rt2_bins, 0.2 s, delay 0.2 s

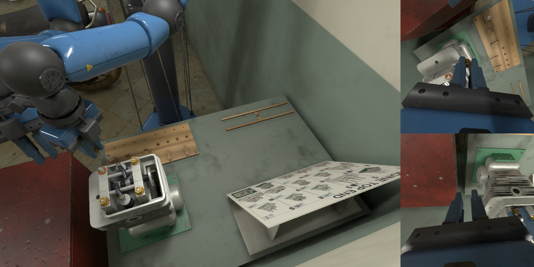R 528 -257 274, 39 16 -91, -39 92 0, 20. L 542 -137 298, 0 -6 -100, -87 49 -3, 12. Base. Camera 803 72 714, -54 9 -84, 15 99 1

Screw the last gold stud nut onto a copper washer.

0 128 128 128 128 128 128 201 142 135 132 133 129 156 234 128 128 128
